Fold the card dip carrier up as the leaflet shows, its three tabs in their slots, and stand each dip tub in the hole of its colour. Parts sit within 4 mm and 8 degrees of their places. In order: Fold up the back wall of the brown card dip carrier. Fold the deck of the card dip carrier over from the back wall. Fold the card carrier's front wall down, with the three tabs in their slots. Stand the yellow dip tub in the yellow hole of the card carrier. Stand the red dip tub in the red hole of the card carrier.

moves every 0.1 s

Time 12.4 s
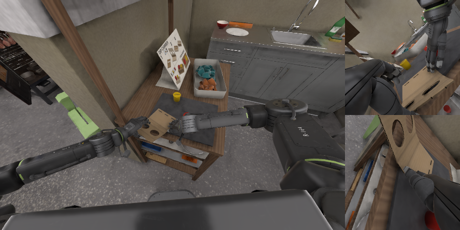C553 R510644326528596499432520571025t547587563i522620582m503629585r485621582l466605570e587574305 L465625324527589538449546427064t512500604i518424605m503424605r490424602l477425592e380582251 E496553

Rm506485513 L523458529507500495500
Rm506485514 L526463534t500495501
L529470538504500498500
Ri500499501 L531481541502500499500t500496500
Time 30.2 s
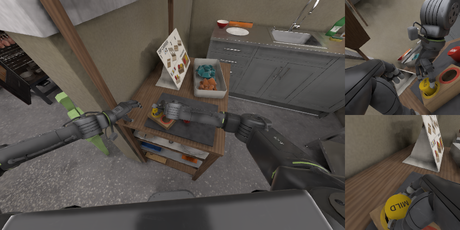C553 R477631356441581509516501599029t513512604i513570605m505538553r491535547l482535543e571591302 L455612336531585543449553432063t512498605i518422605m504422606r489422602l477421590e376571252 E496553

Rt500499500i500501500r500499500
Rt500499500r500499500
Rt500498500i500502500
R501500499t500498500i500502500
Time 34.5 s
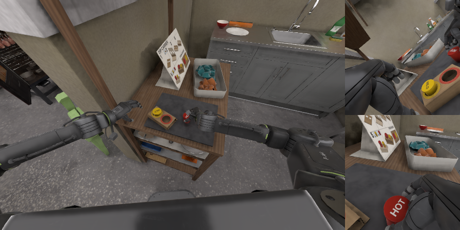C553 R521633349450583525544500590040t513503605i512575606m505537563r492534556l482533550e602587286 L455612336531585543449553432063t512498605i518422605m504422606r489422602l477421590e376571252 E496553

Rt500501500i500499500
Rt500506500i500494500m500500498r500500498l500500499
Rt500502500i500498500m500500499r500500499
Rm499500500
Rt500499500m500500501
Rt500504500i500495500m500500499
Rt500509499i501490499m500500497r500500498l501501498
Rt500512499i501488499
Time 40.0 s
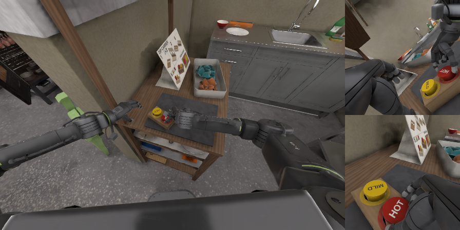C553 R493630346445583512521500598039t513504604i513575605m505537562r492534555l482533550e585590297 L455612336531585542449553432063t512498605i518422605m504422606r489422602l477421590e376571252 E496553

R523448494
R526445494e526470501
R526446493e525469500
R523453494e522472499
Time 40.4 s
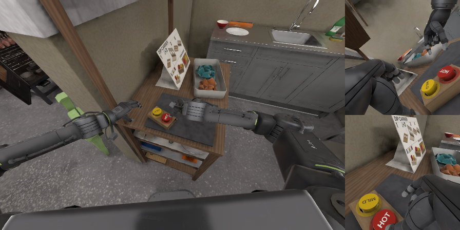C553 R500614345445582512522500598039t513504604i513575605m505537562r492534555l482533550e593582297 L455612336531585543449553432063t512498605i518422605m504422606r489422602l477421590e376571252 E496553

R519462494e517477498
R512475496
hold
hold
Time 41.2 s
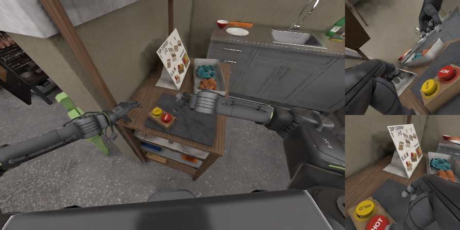C553 R505605344445583512521500598039t513504604i513575605m505537562r492534555l482533550e597576296 L455612336531585543449553432063t512498605i518422605m504422606r489422602l477421590e376571252 E496553

hold
hold
hold
hold
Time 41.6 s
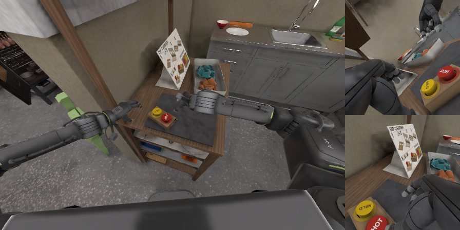C553 R505605344445583512521500598039t513504604i513575605m505537562r492534555l482533550e597576296 L455612336531585543449553432063t512498605i518422605m504422606r489422602l477421590e376571252 E496553

done
